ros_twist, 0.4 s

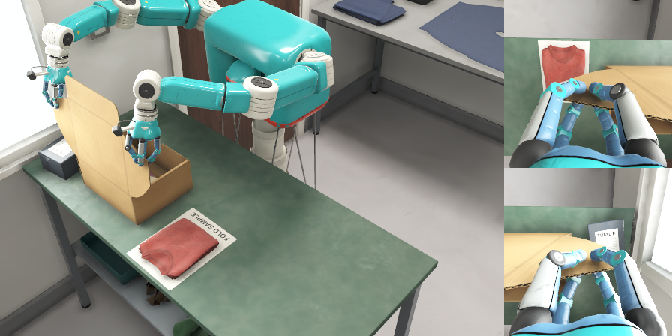R 673 -234 287, 27 2 -96, -62 -76 -19, 11, tips 0 -13 123, 13 0 123, 0 12 123, -12 0 123. L 640 184 288, 28 3 -96, 74 -65 20, 11, tips 0 11 123, 13 0 123, 0 -14 123, -11 0 124. Base. Camera 1192 1290 1257, -50 -58 -64, -74 67 -3

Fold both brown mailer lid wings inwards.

right_twist: {linear: {x: -0.027, y: -0.001, z: -0.004}, angular: {x: -0.01, y: 0.12, z: 0.00}}
right_gripper: {position: 0.008}
right_thumb: {thumb_x: 0.000, thumb_y: 0.000, thumb_z: 0.000}
right_index: {index_x: 0.001, index_y: 0.000, index_z: 0.001}
right_middle: {middle_x: 0.000, middle_y: -0.012, middle_z: 0.001}
right_ring: {ring_x: 0.016, ring_y: 0.000, ring_z: 0.001}
left_twist: {linear: {x: -0.026, y: -0.004, z: -0.004}, angular: {x: -0.01, y: 0.12, z: 0.00}}
left_gripper: {position: 0.004}
left_thumb: {thumb_x: 0.000, thumb_y: 0.004, thumb_z: -0.001}
left_index: {index_x: -0.005, index_y: 0.000, index_z: 0.001}
left_middle: {middle_x: 0.000, middle_y: 0.013, middle_z: 0.001}
left_ring: {ring_x: -0.002, ring_y: 0.000, ring_z: -0.001}
cmd_vel: {linear: {x: 0.000, y: 0.000}, angular: {z: 0.000}}
